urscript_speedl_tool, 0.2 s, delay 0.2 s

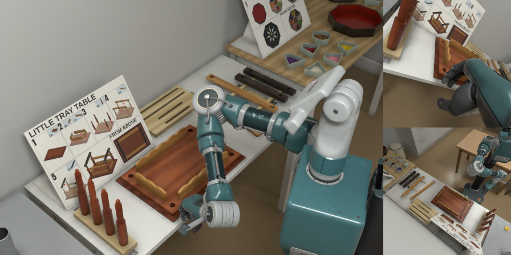R 3 1181 908, -8 99 14, -50 -16 85, 30, tips 15 25 125, 23 69 125, 6 69 125, -10 40 66, -22 39 60. Base. Camera 1308, 0 66 75, 100 -1 0

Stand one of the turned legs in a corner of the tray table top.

speedl(in_tool([0.078, 0.072, -0.200, 0.07, 0.01, -0.16]), a=5)
rq_move(121)
set_thumb([0.000, 0.000, 0.000])
set_index([0.000, 0.000, 0.000])
set_middle([0.000, 0.000, 0.000])
set_ring([0.000, 0.000, 0.000])
set_little([0.000, 0.000, 0.000])
set_base([-0.001, 0.002, 0.00])
